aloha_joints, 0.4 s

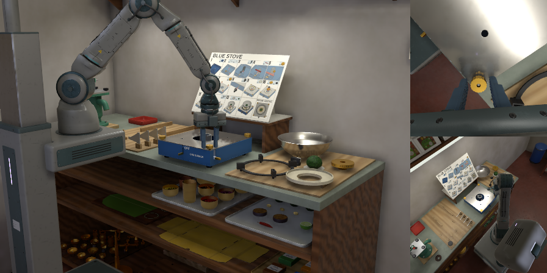R joints 50 37 2 111 -3 33 -105, 373 -356 91, -1 1 -100, 86 -52 -1, 36. Torso joints 517. Base. Camera -855 -1404 508, 73 64 -23, 66 -75 0
[0.880, 0.638, 0.039, 1.941, -0.045, 0.572, -1.837, 0.32, 0.517, 0.000, 0.000, 0.000]

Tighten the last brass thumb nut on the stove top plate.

[1.050, 0.655, 0.254, 1.939, -0.275, 0.590, -2.446, 0.00, 0.517, 0.000, 0.000, 0.000]
